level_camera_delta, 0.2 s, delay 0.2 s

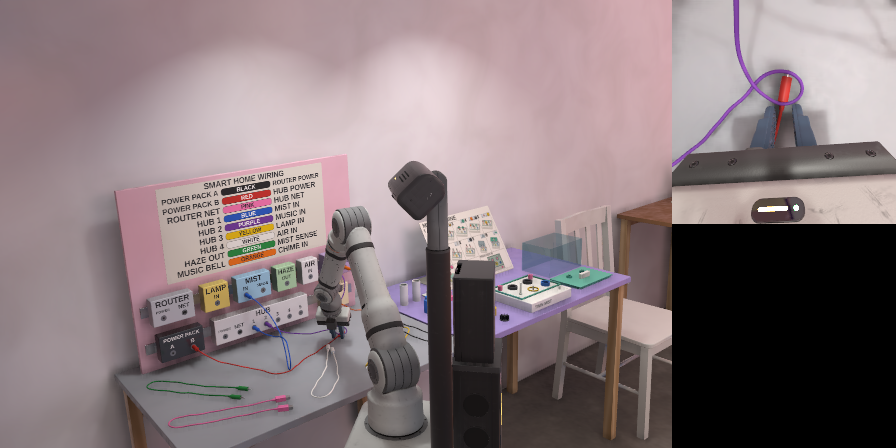R -47 913 2037, 11 90 42, 97 0 -24, 20. Base. Camera 1691, -1 25 97, 100 6 0

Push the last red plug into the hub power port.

R503502513 B500500500
